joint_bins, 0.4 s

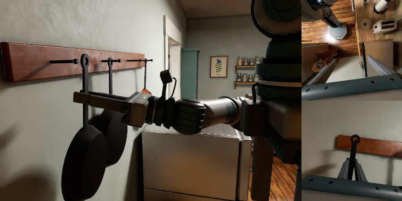R joints 123 -11 -98 54 -153 57 87, 848 194 1776, 98 12 18, 12 -99 0, 20. L joints 159 43 -123 82 -47 115 -146, 474 373 1651, 0 0 -100, 0 100 0, 128. Torso joints 932. Camera 564 617 1857, 25 -95 -19, -97 -25 -2

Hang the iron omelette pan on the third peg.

136 164 126 185 126 146 140 0 127 127 128 127 128 128 128 255 128
